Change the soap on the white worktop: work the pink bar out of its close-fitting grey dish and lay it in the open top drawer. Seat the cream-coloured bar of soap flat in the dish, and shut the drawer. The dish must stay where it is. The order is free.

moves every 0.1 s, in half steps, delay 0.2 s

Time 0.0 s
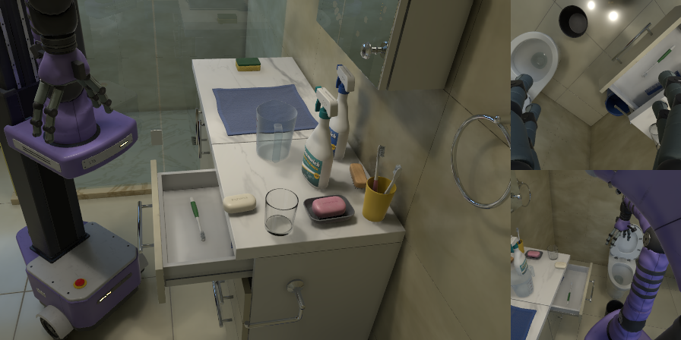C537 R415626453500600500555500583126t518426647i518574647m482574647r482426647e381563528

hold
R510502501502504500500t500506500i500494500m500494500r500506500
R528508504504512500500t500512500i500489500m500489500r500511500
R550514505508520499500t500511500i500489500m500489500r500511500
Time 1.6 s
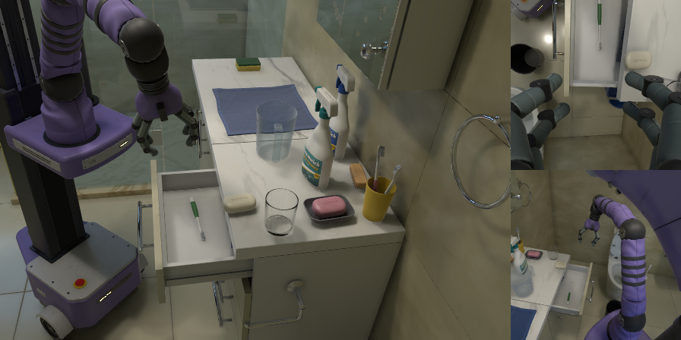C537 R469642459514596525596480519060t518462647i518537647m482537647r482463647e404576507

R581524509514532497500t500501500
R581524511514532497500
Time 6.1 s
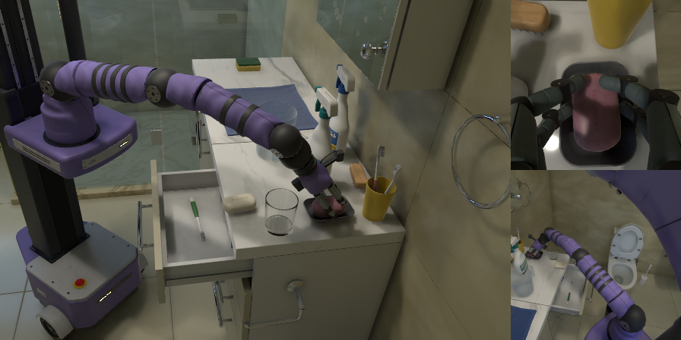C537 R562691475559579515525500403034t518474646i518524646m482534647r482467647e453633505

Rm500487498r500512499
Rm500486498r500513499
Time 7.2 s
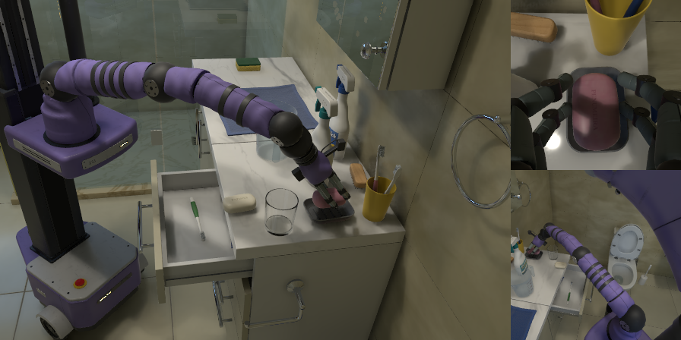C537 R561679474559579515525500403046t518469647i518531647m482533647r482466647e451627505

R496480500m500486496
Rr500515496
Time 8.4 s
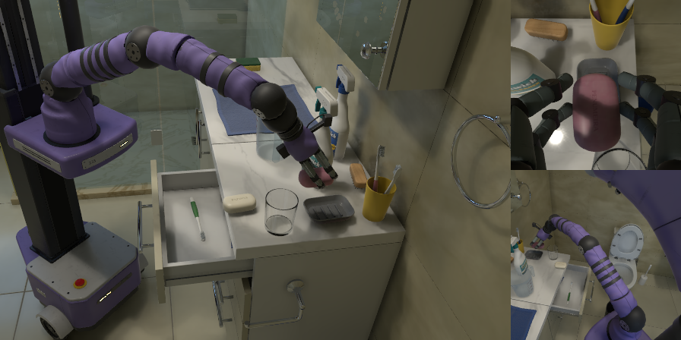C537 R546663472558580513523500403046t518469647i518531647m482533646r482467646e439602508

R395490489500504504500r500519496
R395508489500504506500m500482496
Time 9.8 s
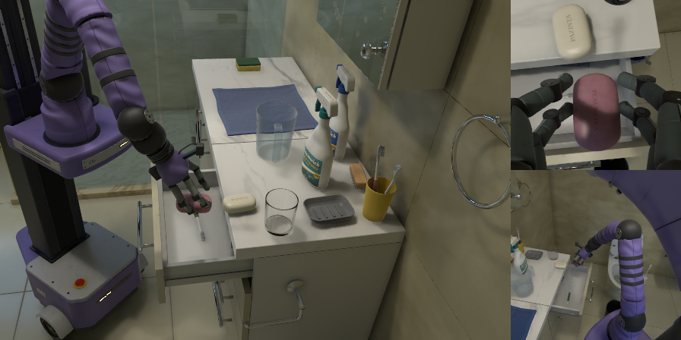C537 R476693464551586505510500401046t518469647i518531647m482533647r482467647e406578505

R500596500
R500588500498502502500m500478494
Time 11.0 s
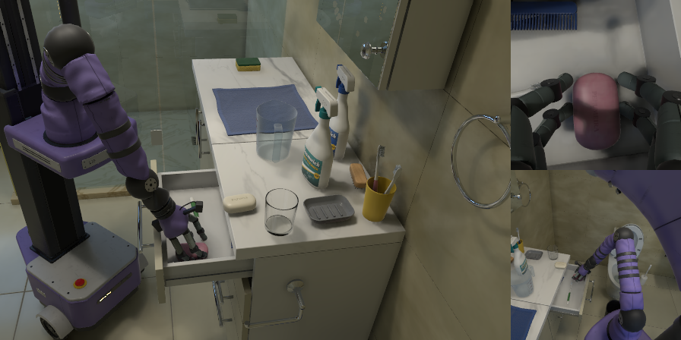C537 R475728464550587504508500400046t518469647i518531647m482533647r482468647e409600480

Rt500497500i500503500m500477494r500522493
Rt500492500i500508500m500483495r500516495
R500498500t500487500i500514500m500490497r500509497
Rt500486500i500515500m500496498r500503498
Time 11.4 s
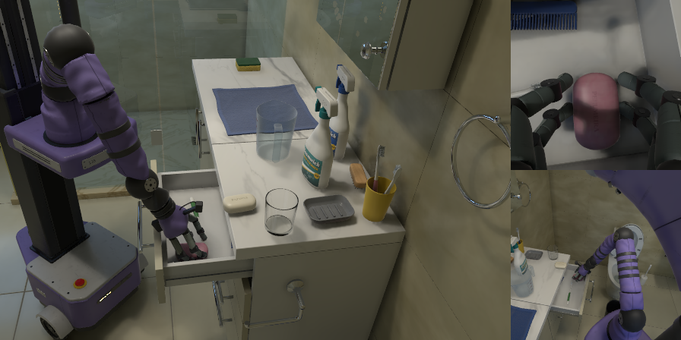C537 R475728464550587504508500400051t518466647i518533647m482533647r482467646e409600480

R500496500m500499499r500501499
R500494500m500502500r500499500
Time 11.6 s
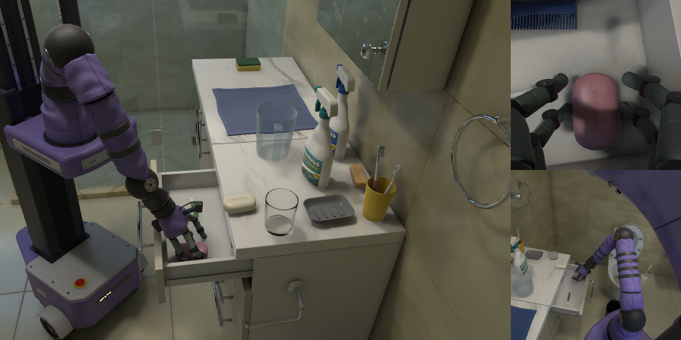C537 R475728464550587504508500400070t518457647i518543647m482533646r482466646e409600480

R500494502t500503500i500497500m500494499r500506499
R500490500t500505500i500495500m500499501r500501501
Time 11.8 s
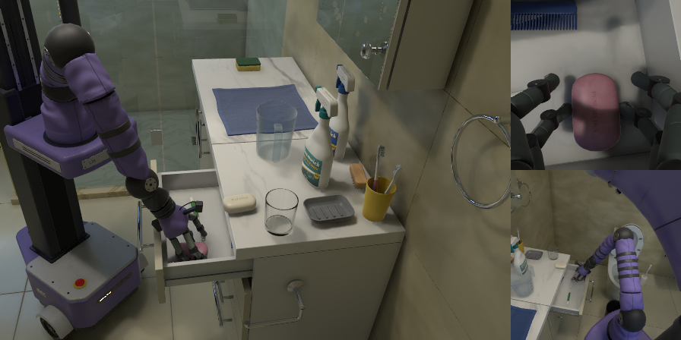C537 R475727463550587504508500400078t518453647i518547647m482534646r482465646e409600481

R500484500t500505500i500495500m500500501r500500501
R498468500t500505500i500495500m500502501r500498501
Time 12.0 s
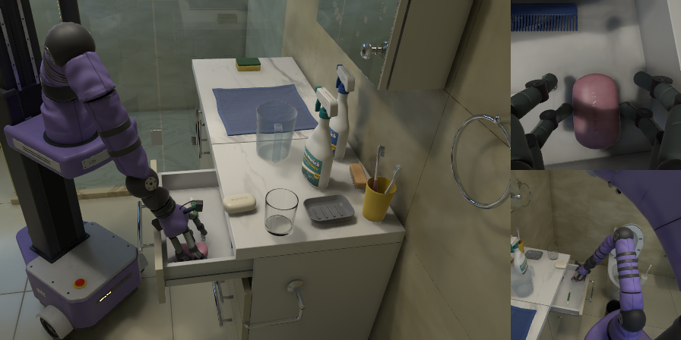C537 R475726464550587504508500400073t518456647i518545647m482533646r482466646e409599481

R496450498t500505500i500495500
R485430489502500498500t500503500m500500499r500501500
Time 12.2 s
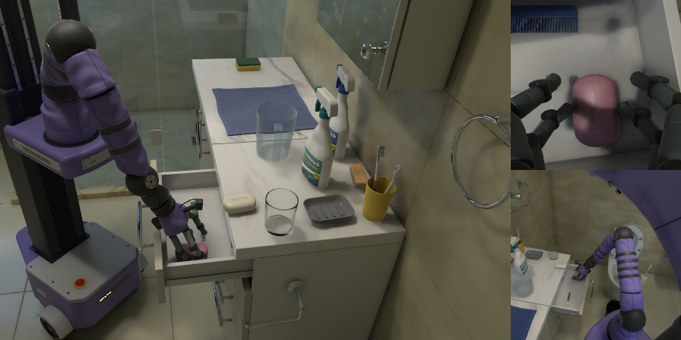C537 R475724464550587504508500400070t518457647i518543647m482534647r482466646e409596484

R471420480502498496500t500502500m500503500r500497500
R454420471502496494500
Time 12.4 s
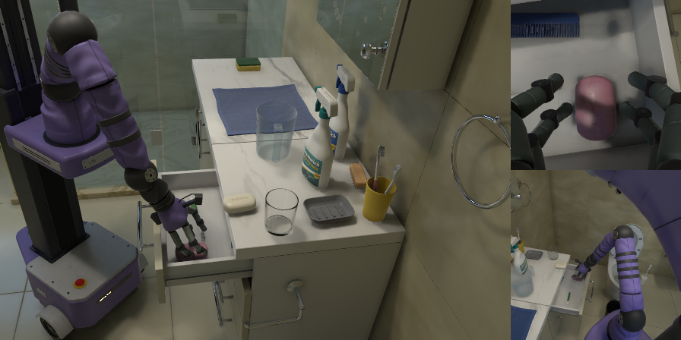C537 R475718463550587504508500400063t518461647i518540647m482535647r482465647e409591489

R442426466501494492500i500499500
R430450464501494492500
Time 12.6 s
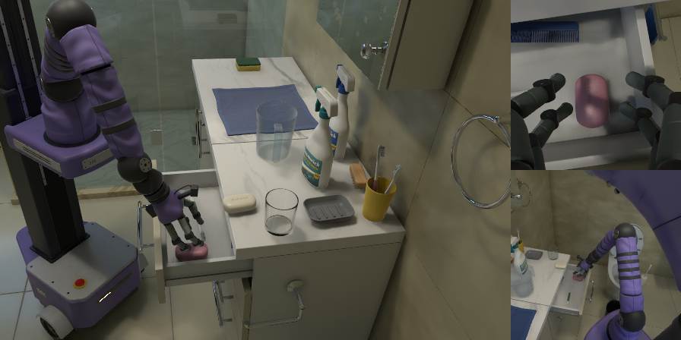C537 R469706459552585505509500400061t518461647i518539647m482536647r482463647e404585493

R418474465501496492500m500501500
R412502468501496492500
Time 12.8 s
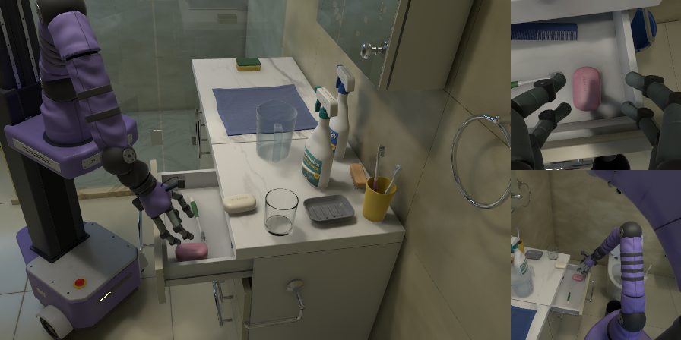C537 R461700455555583507512500401061t518462647i518538647m482537647r482462647e399582494

R410524472501494492500
R420546469501494492500
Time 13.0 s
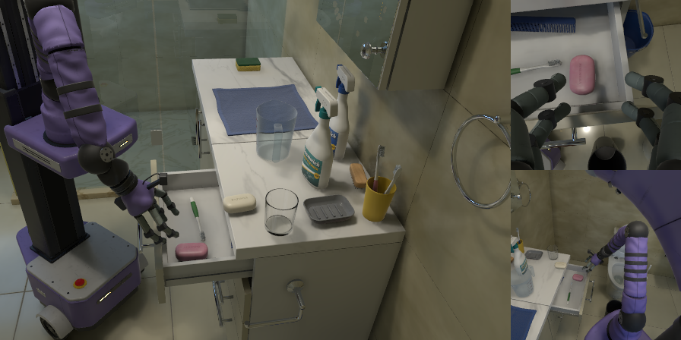C537 R454699453557582507513500401061t518462647i518538647m482537647r482462647e393582491

R434560466501494492500
R468572466501494490500
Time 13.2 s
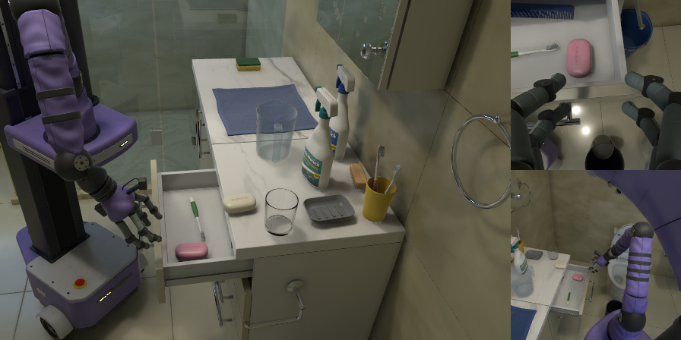C537 R443705449560580509516500401061t518462647i518538647m482538647r482462647e388586486

R500576466501496490500
R518562475501496492500
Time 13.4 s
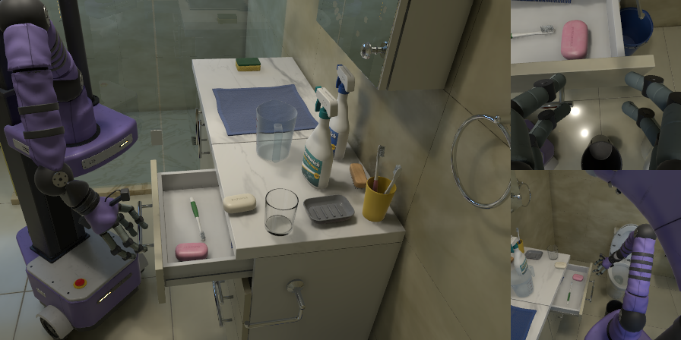C537 R438710446562578511517500402061t518462647i518538647m482538647r482462647e384593478

R521540485
R516518493500498498500
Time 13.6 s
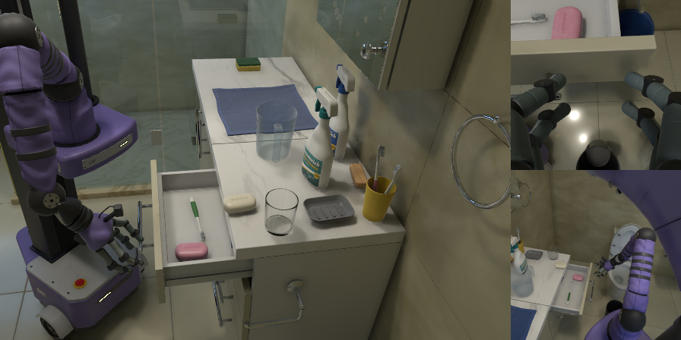C537 R440720442565575513520500402061t518462647i518538647m482538647r482462647e384600472

R508506499500500498500
R500500502
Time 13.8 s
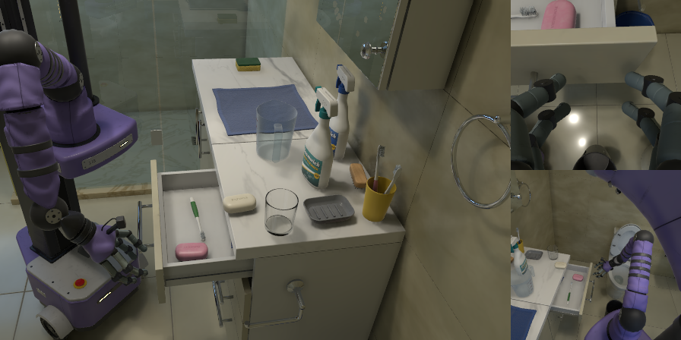C537 R442722441565575514520500402061t518462647i518538647m482538647r482462647e385603470

hold
hold
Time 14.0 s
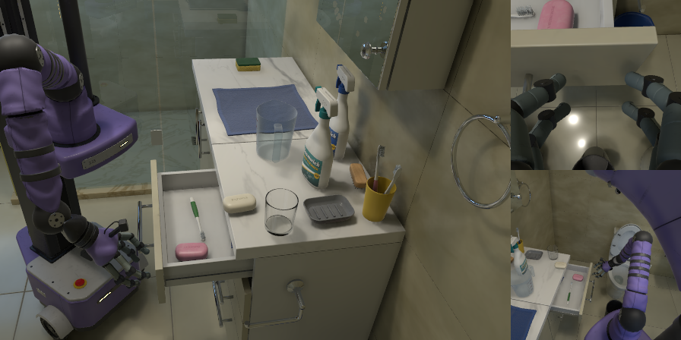C537 R442722441566574514520500402061t518462647i518538647m482538647r482462647e384603470

hold
R514500503
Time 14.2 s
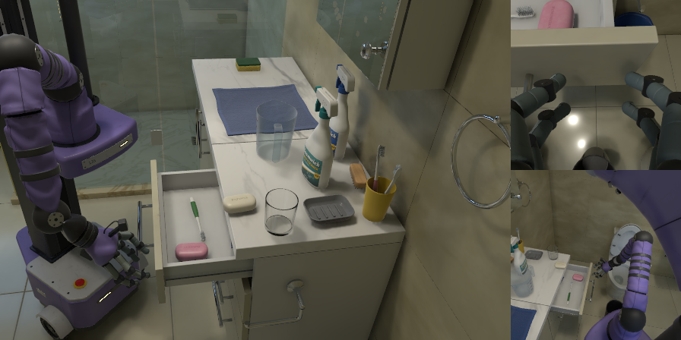C537 R442722441566574514520500402061t518462647i518538647m482538647r482462647e384603470

R530500506
R545500509500500494500
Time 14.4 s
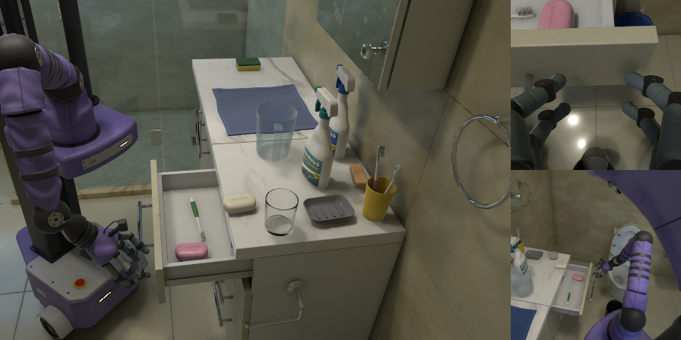C537 R444722441566574514520500402061t518462647i518538647m482538647r482462647e385603470

R559502512501500488500
R581502517503498484500
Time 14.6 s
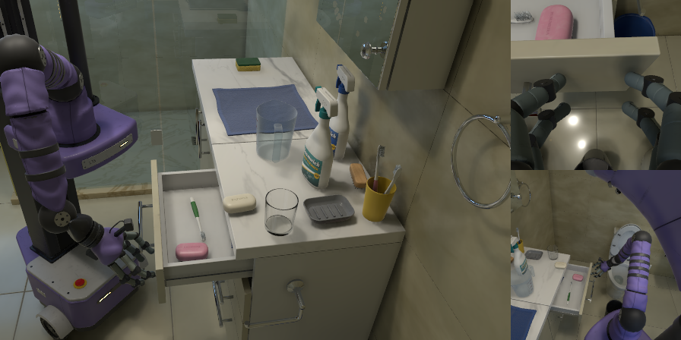C537 R449723442568572513519500402060t518462647i518538646m482538647r482462647e386604470

R595502520505498480500
R602502526505500478500
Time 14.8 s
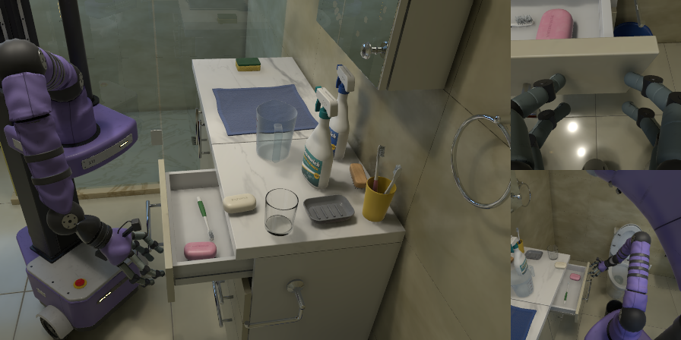C537 R456723443571569514520500402060t518461647i518537646m482538647r482462647e387607468

R602502526504500476500i500501501e525546482
R599502520505500478500e527550482
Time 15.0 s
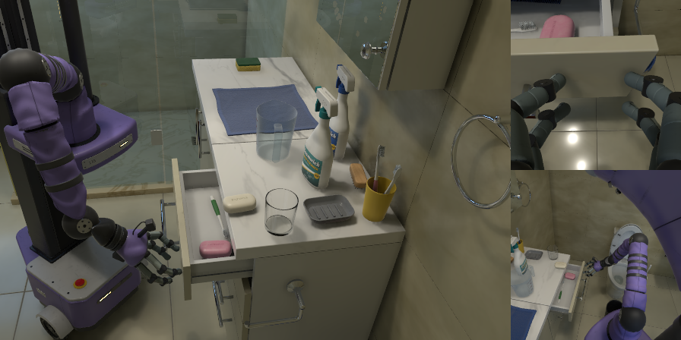C537 R469723447578561516520500402062t518462647i518539646m482538647r482462647e389612466

R593502516503500480500e525550484
R577502515501500486500
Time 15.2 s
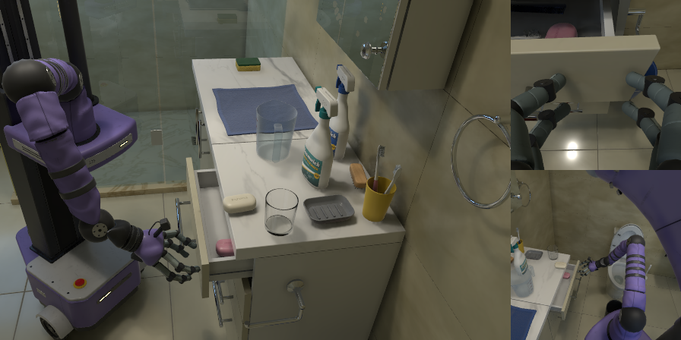C537 R477723448581556517520501402061t518462647i518539647m482538647r482462647e392617464

R561500514499498492500
R551498511
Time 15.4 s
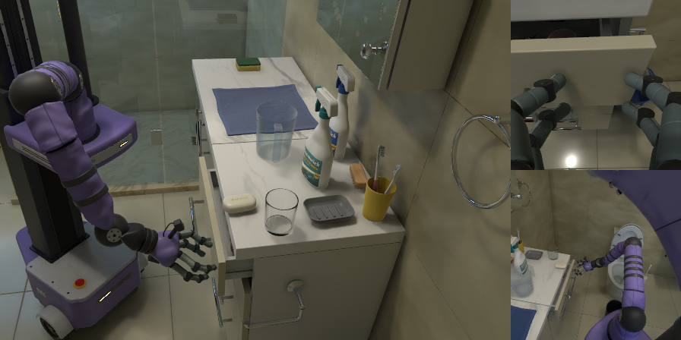C537 R488724450585551517520500402060t518462647i518538647m482538647r482462647e395621463

R547498509
R539498510500500500500i500501500
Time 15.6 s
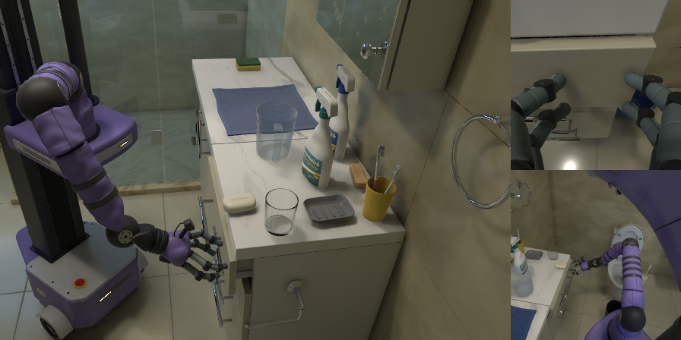C537 R491724451585550517520500402060t518462647i518537647m482538647r482462647e398623463

R527500508
R520500505
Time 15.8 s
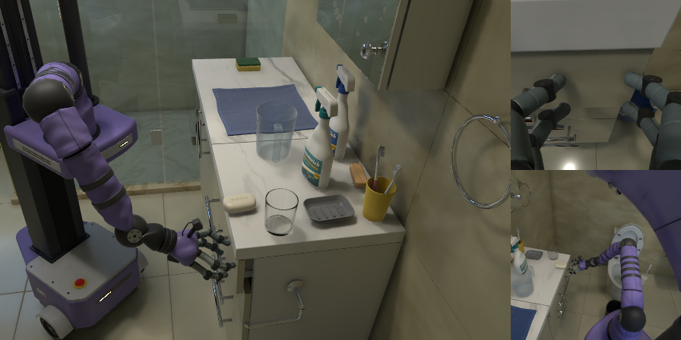C537 R496723452585550517520500402060t518462647i518538647m482538647r482462647e400624464

R516500503
hold
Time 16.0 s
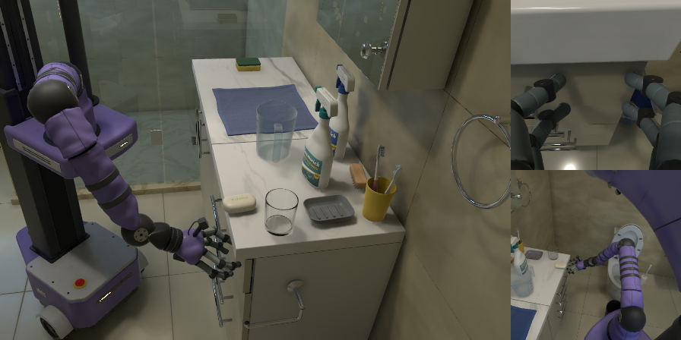C537 R498724452585550517520500402061t518462647i518538647m482538647r482462647e402624464

hold
R500500500
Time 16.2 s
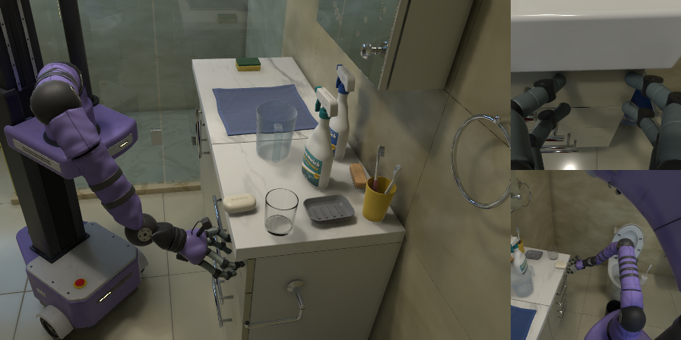C537 R499724453585550517520500402061t518462647i518538647m482538647r482462647e403625464

hold
R496498498t500497500i500503500m500503500r500497500
R472494494
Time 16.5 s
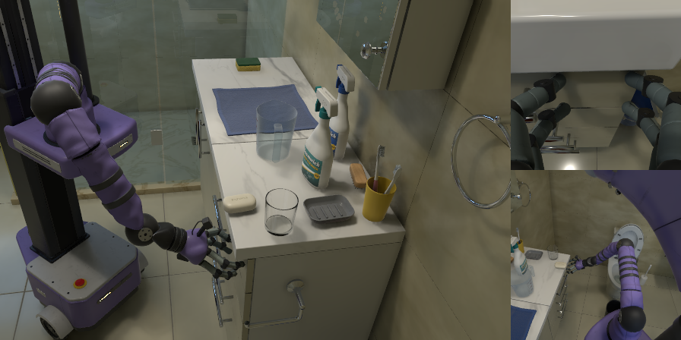C537 R499724453585550517520500402061t518462647i518538647m482538647r482462647e403625464

R445486487500500502500m500503500r500497500
R427466483498498506500
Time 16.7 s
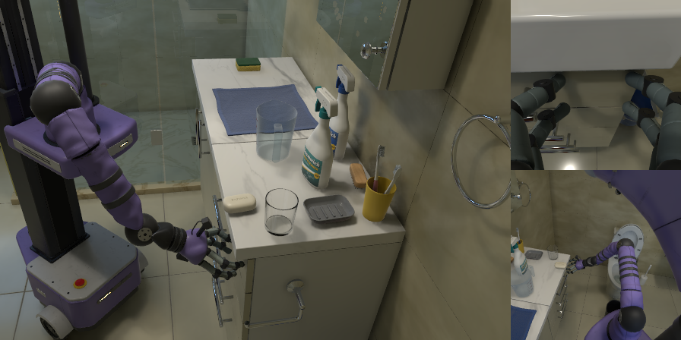C537 R497723452585550517520500402064t518460647i518540647m482540647r482460647e401624464

R419448479497496512500
R419434481497496516500
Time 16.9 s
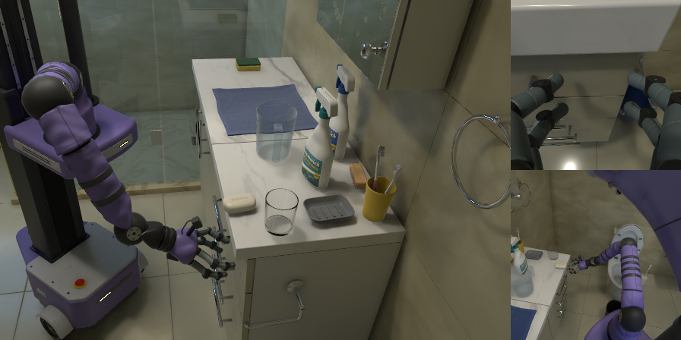C537 R487718450583553517521500402066t518459647i518541647m482541647r482459647e397619465

R433424488497496518500
R474412508495496520500
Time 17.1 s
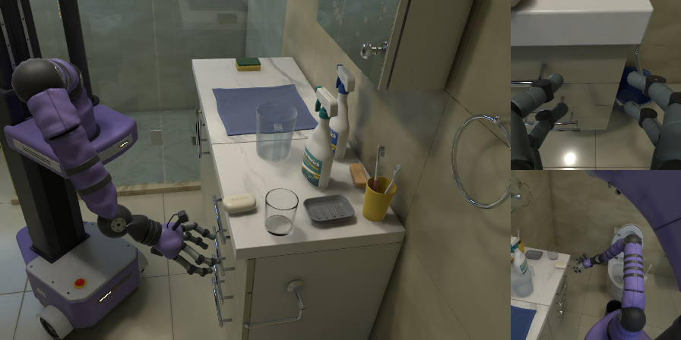C537 R480713448580557518522500402066t518459647i518541647m482541647r482459647e394609468

R516406527493496522500
R547410541494496524500
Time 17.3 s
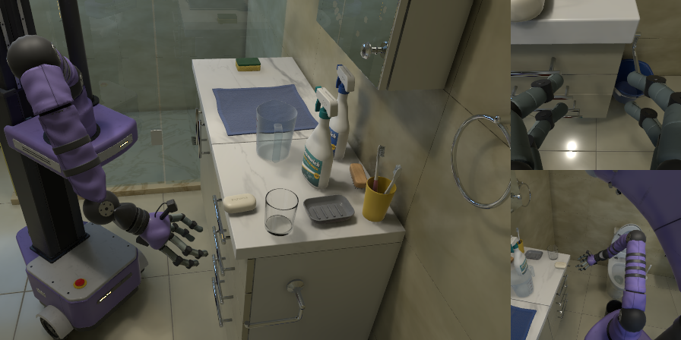C537 R476701449574565517523499403066t518459647i518541647m482541647r482459647e394599475

R561418544495496522500
R567428552495496520500
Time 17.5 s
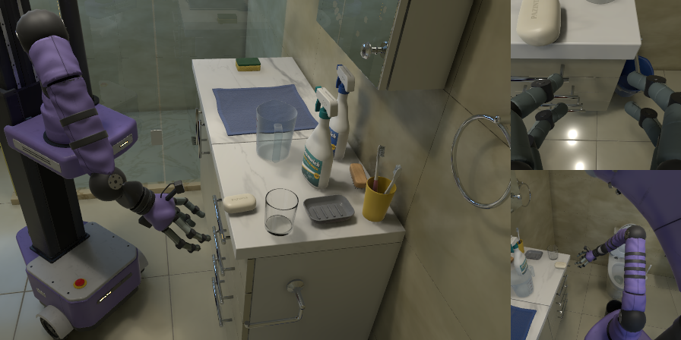C537 R480694453569570517524499403066t518459647i518541647m482541647r482459647e399590485

R570440560495496518500
R570460566497498514500
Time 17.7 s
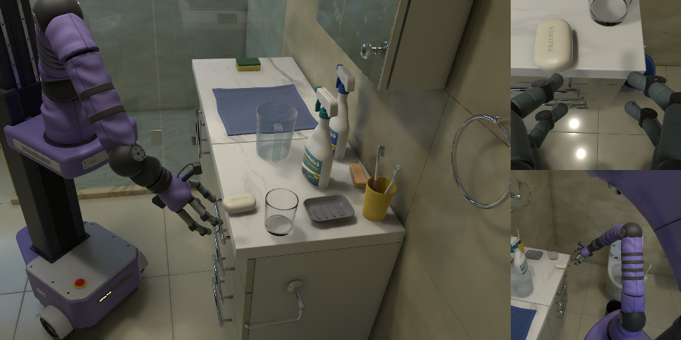C537 R489685460562577516526499404066t518459647i518541647m482541647r482459647e405585494

R565484570499498510500
R550500559
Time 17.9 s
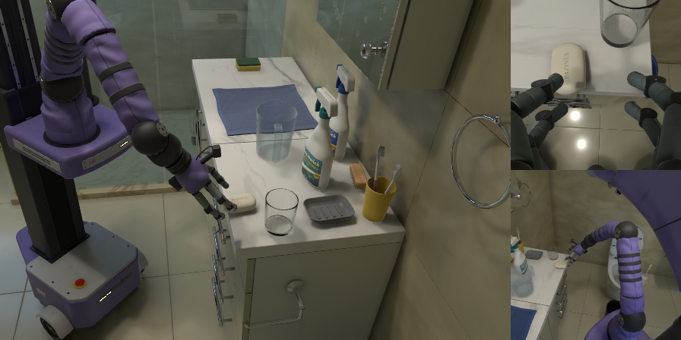C537 R497681467558580516527500404066t518459647i518541647m482541647r482459647e410582501

R533508542500500502500
R515508521
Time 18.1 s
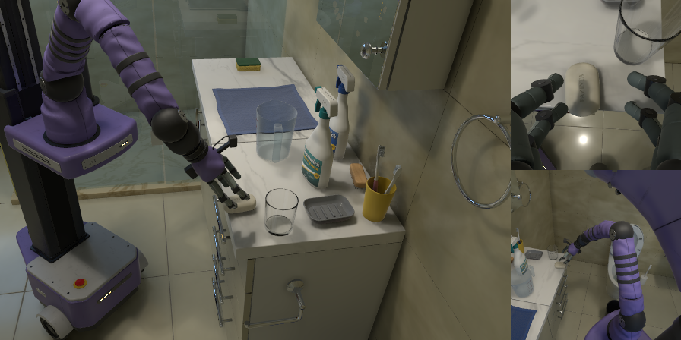C537 R501681472557581516528500404066t518459647i518541647m482541647r482459647e413582504

hold
hold
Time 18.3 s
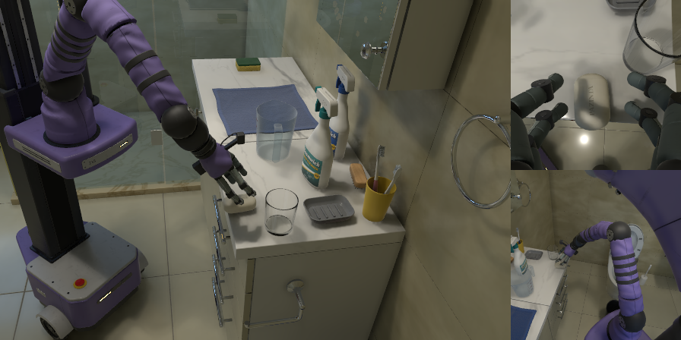C537 R503682475557581516527500404066t518459647i518541647m482541647r482459647e414582505

hold
R504514506500502500500
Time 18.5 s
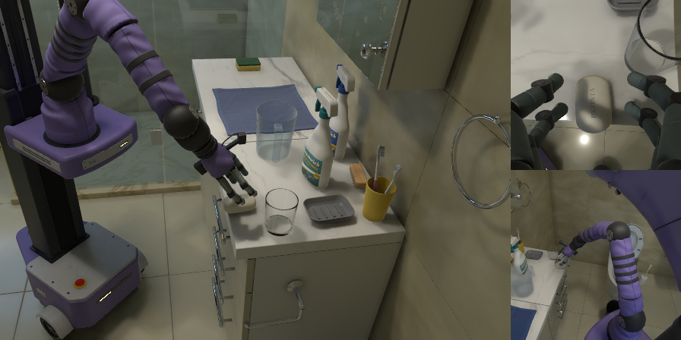C537 R503682475557581516527500404066t518459647i518541647m482541647r482459647e414582505

R509532509500504500500
R509538509
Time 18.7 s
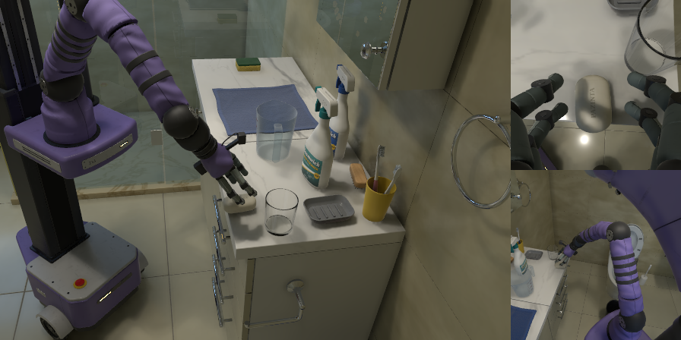C537 R503685476557581516526500404066t518459647i518541647m482541647r482459647e415583505

R504534506t500503500i500497500m500497500r500503500
R502530504t500508500i500492500m500495500r500508500
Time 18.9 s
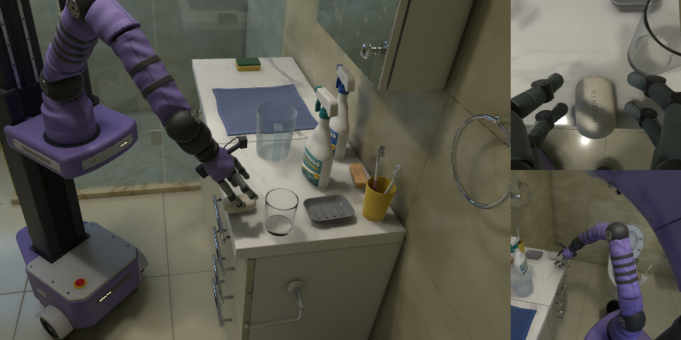C537 R504688476557581515526500403066t518459647i518541647m482541647r482459647e416584504

R500526502t500505500i500495500r500505500
R500516500t500505500i500495500m500495500r500505500
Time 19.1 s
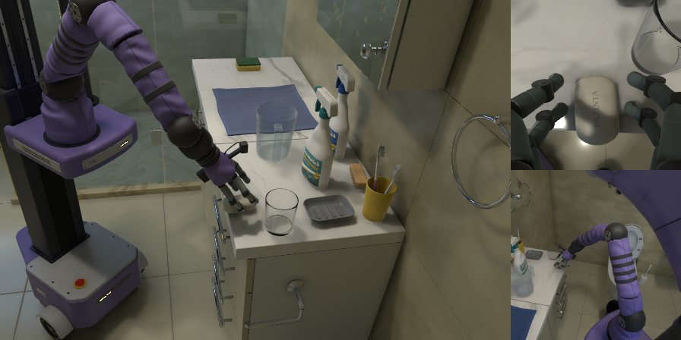C537 R505691477557581515526500403060t518462647i518538647m482539647r482462647e417586502

Rt500504500i500495500m500495500r500505500
R500500500t500504500m500495500
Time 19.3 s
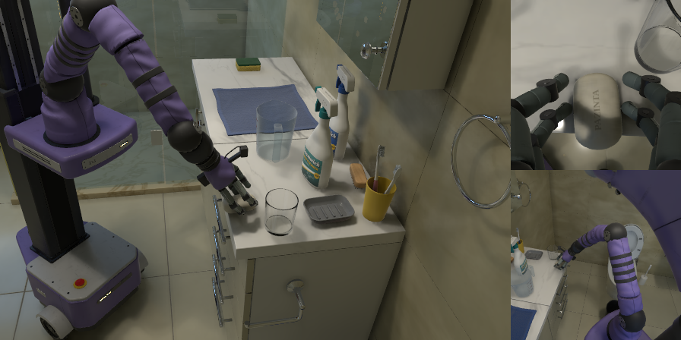C537 R505694477557581516526500403053t518466647i518535647m482536647r482465647e418587501

Rt500508499i500488498m500488498r500512498
Rt500517495i500475492m500473492r500527492
